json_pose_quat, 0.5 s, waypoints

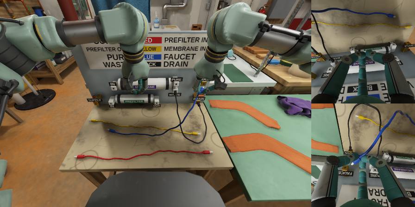R 513 -181 246, 24 1 -97, 37 92 10, 4, tips 0 -21 145, 4 1 146, -6 1 147. L 509 65 246, 23 2 -97, -39 92 -7, 3, tips 0 16 147, 3 2 146, -6 -6 149. Base. Head 0 41. Camera 111 -3 527, 75 0 -66, 0 -100 0
{"right": {"position": [0.513, -0.181, 0.246], "rotation": [0.117, 0.193, 0.974, 0.026], "gripper": 0.004, "thumb": [0.000, -0.021, 0.145], "index": [0.004, 0.001, 0.146], "middle": [-0.006, 0.001, 0.147]}, "left": {"position": [0.509, 0.065, 0.246], "rotation": [0.118, -0.203, 0.972, -0.013], "gripper": 0.003, "thumb": [0.000, 0.016, 0.147], "index": [0.003, 0.002, 0.146], "middle": [-0.006, -0.006, 0.149]}, "base": [0.000, 0.000, 0.000], "head": [-0.001, 0.720]}

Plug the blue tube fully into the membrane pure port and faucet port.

{"right": {"position": [0.513, -0.179, 0.247], "rotation": [0.118, 0.192, 0.974, 0.025], "gripper": 0.039, "thumb": [0.000, 0.008, 0.127], "index": [-0.033, -0.019, 0.107], "middle": [0.033, -0.019, 0.106]}, "left": {"position": [0.509, 0.066, 0.246], "rotation": [0.119, -0.202, 0.972, -0.016], "gripper": 0.000, "thumb": [0.000, 0.006, 0.147], "index": [0.001, -0.001, 0.145], "middle": [0.000, 0.000, 0.145]}, "head": [0.000, 0.720]}
